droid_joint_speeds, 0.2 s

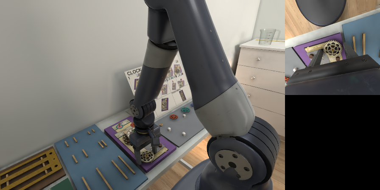R joints -7 35 121 0 24 6, 348 37 39, -1 0 -100, -1 100 0, 70. Torso joints 513. Base. Camera -15 310 537, 71 -54 -46, -63 -77 -7

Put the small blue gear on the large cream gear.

[0.00, -0.07, 0.00, 0.00, 0.07, 0.00, 0.36, 0.000, 0.000, 0.000, 0.00]
